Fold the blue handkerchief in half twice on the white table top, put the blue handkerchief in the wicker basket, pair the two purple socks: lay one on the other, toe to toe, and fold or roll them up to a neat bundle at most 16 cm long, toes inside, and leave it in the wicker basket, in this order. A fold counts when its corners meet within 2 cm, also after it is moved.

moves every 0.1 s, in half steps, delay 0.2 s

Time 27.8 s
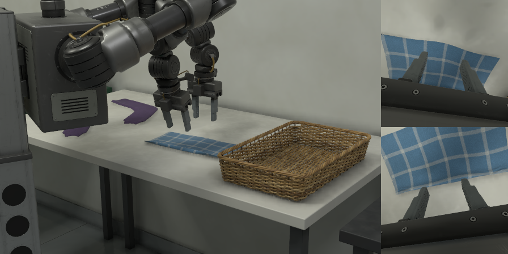C517 R489634679518595525581500441060e513530631 L509635706500600501580501440061e465538740

R501548502 L493548494
R500534500 L497534499
R499520498500498500500 L499520498
L500508500
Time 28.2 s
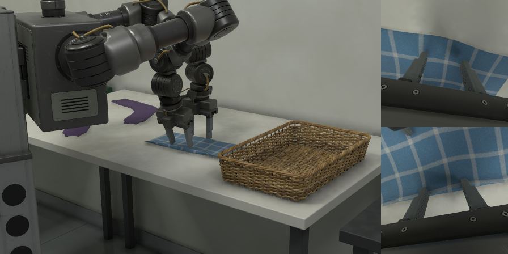C517 R490647681518595525581500441060e515542634 L505648702500600500581500441061e468546739

hold
hold
hold
R499504498500500500490 L500504500499500503490
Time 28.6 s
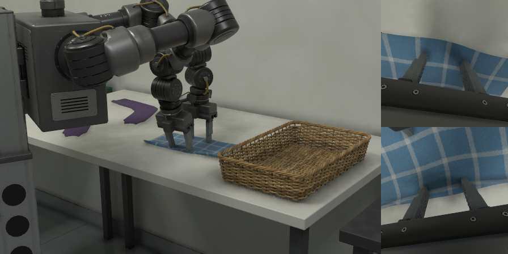C517 R490649681518595525581500442060e516544635 L505650702501600501581500441061e468548739

R499504498500500500490 L499504498501500502490
R498504496500500500490 L497504497501500502490
R498504496498500501490 L497504497501500502490
R498504495498500501490 L497504497499500503490
R497504497500500500490 L497504499500500500490
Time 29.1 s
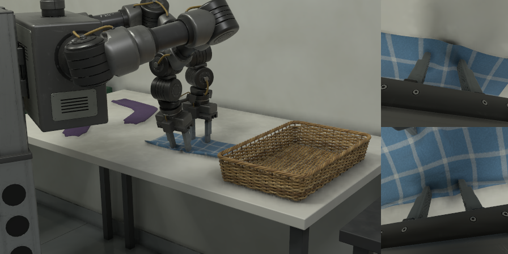C517 R489649681518595526581500442050e516544635 L505650701500600501581500441051e468548738

R498504495500500500490 L497504497500500500490
R498502495498500501490 L497504497501500502490
R498500495498500501490 L497502497501500502490
R498498496501500502490 L497498499501500502490
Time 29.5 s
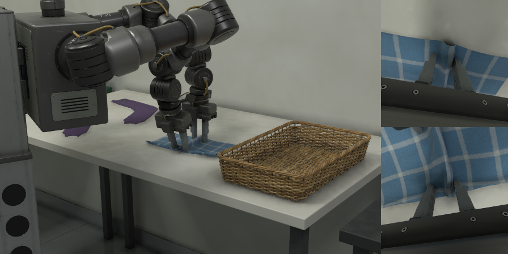C517 R489649680518595526581500442030e515544635 L505650701500600501581500441031e468548738

R497498497500500500490 L497498497498500501490
R497498497500500500490 L497498497498500501494
R497498497500500500495 L497500497500500500495
R498500496500500500495 L497500497
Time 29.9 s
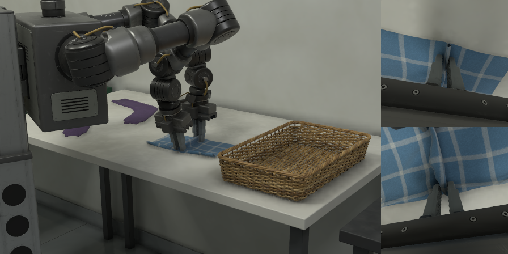C517 R489649679518595526581500442011e516544634 L504649700499600501581501441011e468548738

hold
hold
hold
R498502501 L500502500
